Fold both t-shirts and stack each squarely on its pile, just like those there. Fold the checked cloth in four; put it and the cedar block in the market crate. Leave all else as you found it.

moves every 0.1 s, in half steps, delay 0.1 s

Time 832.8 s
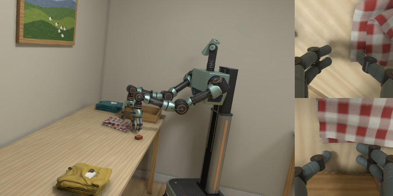C511 R480652796499600500400499507041t500470645i512529646m488528647e554604825 L497651729502600496449505586041t500529646i512472647m488472647e575603740

R503510497 L501510502
R503510497 L501510502
R502508499 L503510503
R502504496 L501504504
R502500496 L499500508
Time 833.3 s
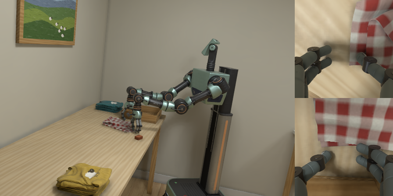C511 R480654796499600500400499507041t500470645i512528646m488528647e555604825 L497654730503600497449504586041t500529646i512472647m488472647e575603740

R502498490 L496498511
R503498487 L493498513
R501500486 L493498516
R501500486501500502500 L492496519
R502498483i500501501 L492498519
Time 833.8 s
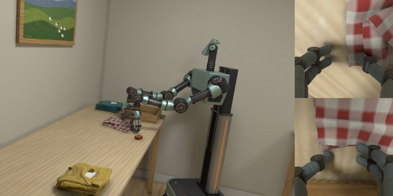C511 R479655793499600500400499508041t500470645i512528646m488528647e554602823 L495654733503600497449504586041t500529646i512472647m488472647e573600741

R502498483 L491498518
R502498483 L491498518
R502500483i500501500 L492498519
R502500483 L492498519
R503500485 L492496519
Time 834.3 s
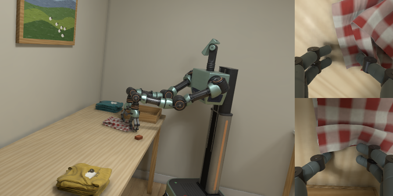C511 R479654788498600500400498508041t500470645i512529647m488528647e553599821 L492654738503600497449504586041t500529646i512472647m488472647e570595743

R501498486 L491496518
R501498486 L493498516
R501498489 L496498511
R502498493 L499498508
hold
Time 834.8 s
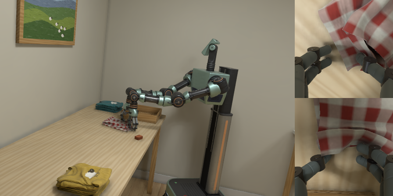C511 R479654785498600500400498508041t500470645i512529646m488528647e552596819 L490654742503600497449504586041t500529646i512472647m488472647e568591744

R504500499
Lt500501500
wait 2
L504494499500502500500
Ri500500501 L504492499500504500500
L506488498500504500500
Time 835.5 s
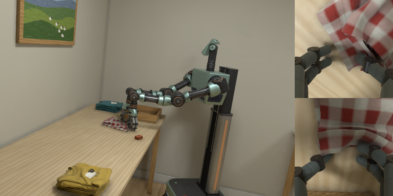C511 R479654784498600500400498508042t500470645i512529646m488528647e552596819 L489654742503600497449504586041t500530646i512472647m488472647e568591744

L506486498500506500500
L506484498500510500500
L506484498501512502500
L506488498501516502500
L504490499500518500500
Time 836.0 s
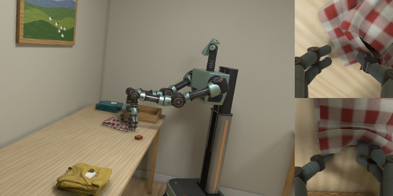C511 R479654784498600500400498508041t500470645i512529647m488528647e552596819 L490651741502600497455504589042t500530646i512472647m488472647e569592744

L503492500500522500500
L503492500500524500500
L503494500502528499500
Ri500500499 L503494500503530500500
L503494500503530500500
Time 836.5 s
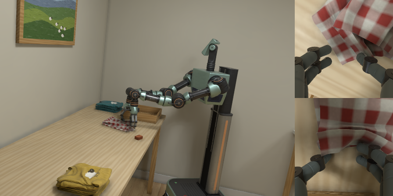C511 R479654784498600500400498508041t500470645i512529647m488528647e552596819 L490649741502600497477503597042t500530646i512472647m488472647e569593744

L503494500501532502500
L503494500500534500500
Ri500500501 L501496502500536500500
L501494502501536502500
L501494502503536500500
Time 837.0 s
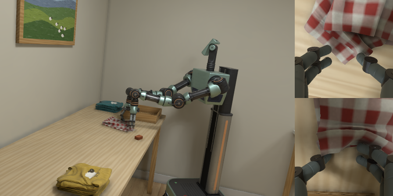C511 R479655784498600500400498508042t500470645i512529646m488528647e552596819 L490649741501600498504502600042t500530646i512472647m488472647e569594744

L501496502503536500500
L498496501501536502500
Ri500499500 L500498503500534500500
L500498503500530500500
L500496503503526500500
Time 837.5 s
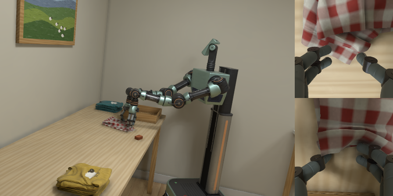C511 R479654784498600500400498508041t500470645i512529647m488528647e552596819 L489648742500600499535501594042t500530646i512472647m488472647e569593744

L501498502503522500500
L500496500500516500500
L500498500500510500500
hold
hold
